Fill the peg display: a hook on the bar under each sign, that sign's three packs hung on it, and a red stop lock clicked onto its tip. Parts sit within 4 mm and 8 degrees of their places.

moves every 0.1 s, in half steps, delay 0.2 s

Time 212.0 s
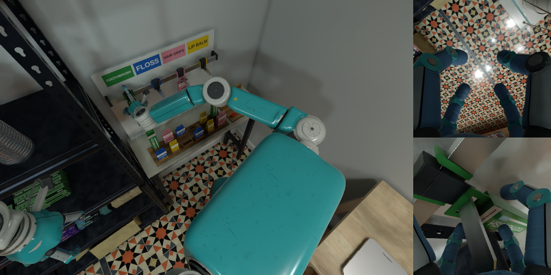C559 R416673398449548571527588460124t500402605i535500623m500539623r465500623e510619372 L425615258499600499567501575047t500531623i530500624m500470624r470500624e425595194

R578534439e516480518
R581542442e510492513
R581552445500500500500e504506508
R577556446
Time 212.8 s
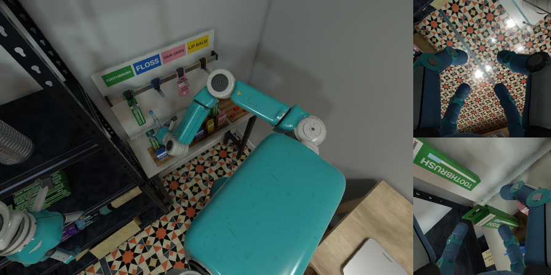C559 R445691376449548571527588461124t500402605i535500623m500539623r465500623e513618376 L425615257499600499567501575047t500531623i530500624m500470624r470500624e425595194

R558582470498502496500
R550578476
R530562491
R513542503498500499500
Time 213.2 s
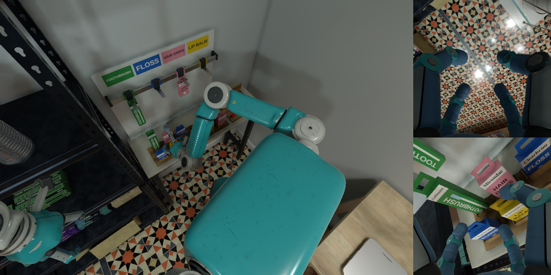C559 R458709369450549571528587460124t500402605i535500623m500539623r465500623e511631374 L425615257499600499567501575047t500531623i530500624m500470624r470500624e425595194

R503520505
hold
R500498500
hold
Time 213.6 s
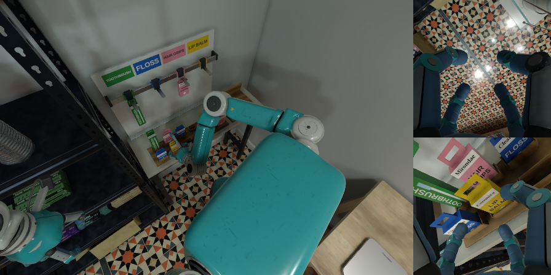C559 R462720368450550571529587459124t500402605i535500623m500539623r465500623e511639373 L425615258499600499567501575047t500531623i530500624m500470624r470500624e425595194

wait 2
R494504511
R485512521
R483516525e500510497
R484514523
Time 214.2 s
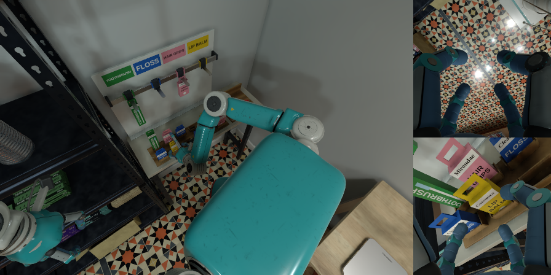C559 R462720369450550571529587459124t500402605i535500623m500539623r465500623e511639373 L425615257499600499567501575047t500531623i530500624m500470624r470500624e425595194

R486512520
R491510518
R494504511
hold
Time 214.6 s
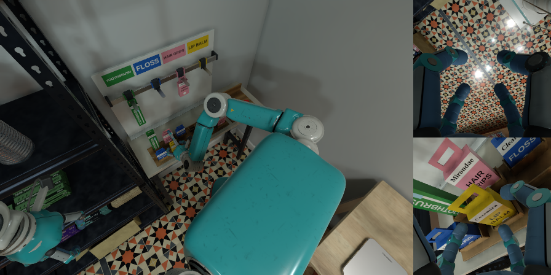C559 R458724374450550571529587459124t500402605i535500623m500539623r465500623e512641374 L425615257499600499567501575047t500531623i530500624m500470624r470500624e425595194

hold
hold
Ri491500501r510500500
R501498498
Ri491500500r510500500
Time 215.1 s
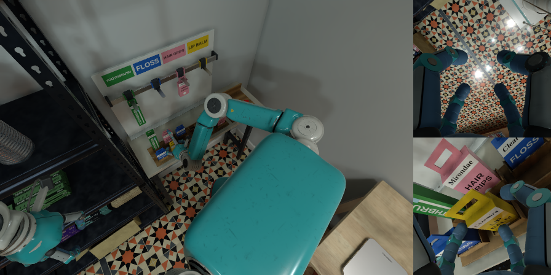C559 R457725376450550571529587459124t500402605i535500623m500539623r465500623e512642374 L425615257499600499567501575047t500531623i530500624m500470624r470500624e425595194

Ri493500499
Rr504500499
Ri493500499r506500498
Ri490500498r509500497
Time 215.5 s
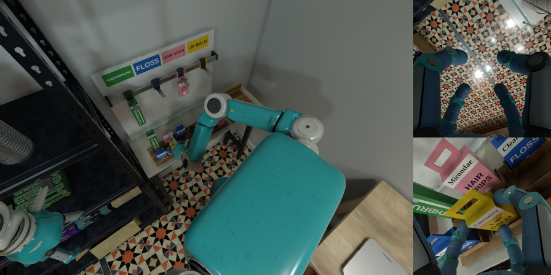C559 R457725376450550571529587459124t500402605i527500624m500539623r474500624e512642374 L425615257499600499567501575047t500531623i530500624m500470624r470500624e425595194

Ri488500497r511500497
Ri487500496r513500496
Ri486500495r514500495
Ri486500494r515500494
hold
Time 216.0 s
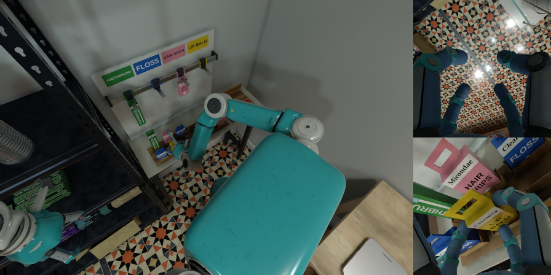C559 R457725376450550571529587459124t500402605i525500624m500539623r475500624e512642374 L425615257499600499567501575047t500531623i530500624m500470624r470500624e425595194

R501494498
R501478498
R502458501
R506448505
R511446512500502500500
R524442530
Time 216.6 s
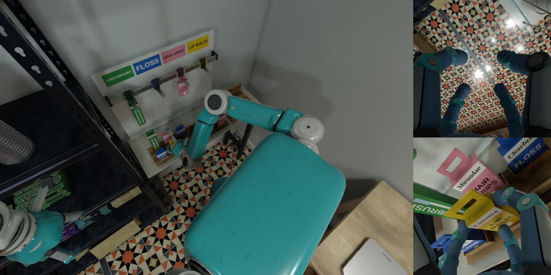C559 R457719376450550571529586459124t500402605i525500624m500539623r475500624e512639375 L425615257499600499567501575047t500531623i530500624m500470624r470500624e425595194

R538438551
R548438565e544430551
R551438567
R553438568
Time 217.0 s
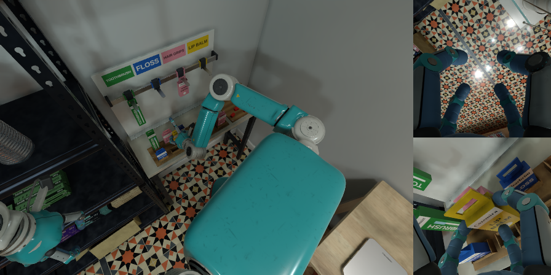C559 R463707384451550571529586459124t500402605i525500624m500539623r475500624e517627382 L425615257499600499567501575047t500531623i530500624m500470624r470500624e425595194

R554440570
R554444570
R556448571500498500500e593460550
R557452572e612480555
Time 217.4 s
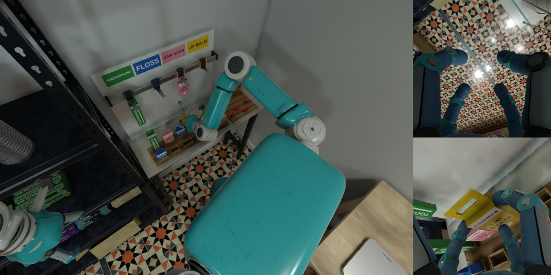C559 R475694399451550571529587459124t500402605i525500624m500539623r475500624e530612393 L425615257499600499567501575047t500531623i530500624m500470624r470500624e425595194

R558456575e619490550
R559458576e624496541
R560460575502500501500e619494527
R562462573e623498517
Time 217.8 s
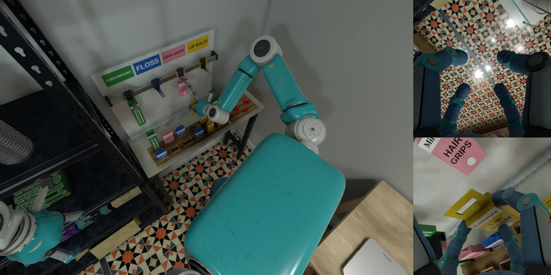C559 R487684416450550571529587459124t500402605i525500624m500539623r475500624e553606404 L425615258499600499567501575047t500531623i530500624m500470624r470500624e425595194

R563464574
R562468573
R557470567e599504493
R544476551
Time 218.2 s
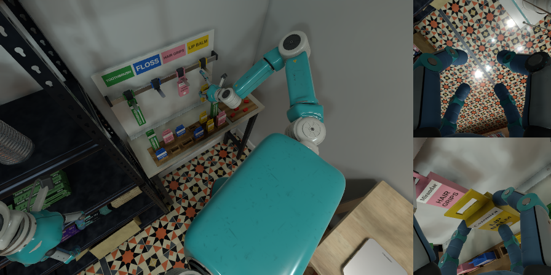C559 R501677432450549571529587460124t500402605i525500624m500539623r475500624e579605408 L425615258499600499567501575047t500531623i530500624m500470624r470500624e425595194

R532484534
R515490517
hold
hold
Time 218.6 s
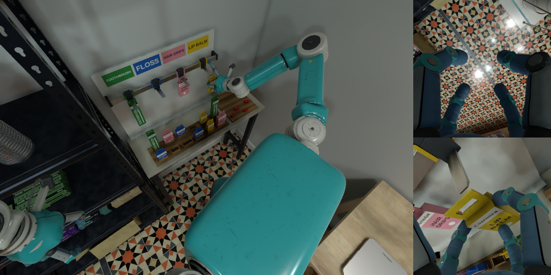C559 R509673442450549571529587460124t500402605i525500624m500539623r475500624e595605407 L425615258499600499567501575047t500531623i530500624m500470624r470500624e425595194

hold
R497494507
R491492518502500501500
R483494525
R480498528
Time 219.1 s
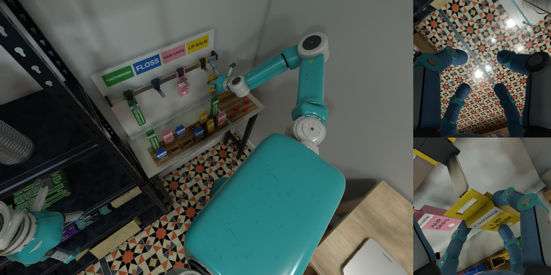C559 R509673443450549571529587460124t500402605i525500624m500539623r475500624e595605406 L425615257499600499567501575047t500531623i530500624m500470624r470500624e425595194

R479498532
R478498534
R477496535
R477496535
